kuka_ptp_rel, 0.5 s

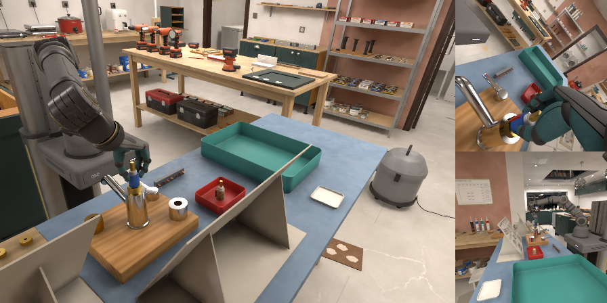R joints 38 35 19 68 24 90 -114, 493 -105 185, 4 -1 -100, 0 100 -1, 17, tips 14 23 104, 21 53 105, 5 53 105. Torso joints 548. Base. Camera 991 -430 560, -52 72 -47, 79 61 6

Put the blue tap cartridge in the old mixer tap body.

PTP_REL {A1 0.66, A2 -2.08, A3 -0.50, A4 3.27, A5 1.56, A6 -3.43, A7 2.51}
GRIP(2.4)
SET_thumb({thumb_x -1.2, thumb_y 0.4, thumb_z -0.7})
